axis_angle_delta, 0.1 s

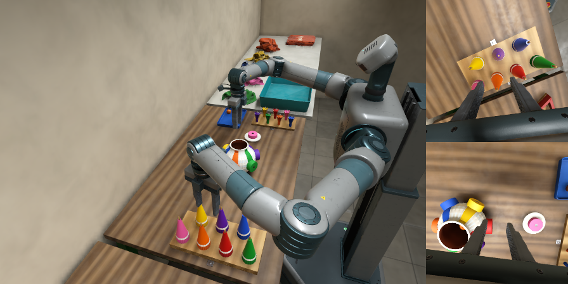R 600 -109 190, 0 1 -100, -13 -99 -1, 45. L 547 461 207, 0 0 -100, -96 26 0, 62. Base. Camera 285 1012 930, 31 -75 -59, -94 -34 -5

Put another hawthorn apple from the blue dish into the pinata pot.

right position: 2.6 -7.7 -2.1; rotation: -0.97 -0.21 -0.10 0.3
left position: 0.0 0.1 0.0
base: 0.0 0.0 0.0
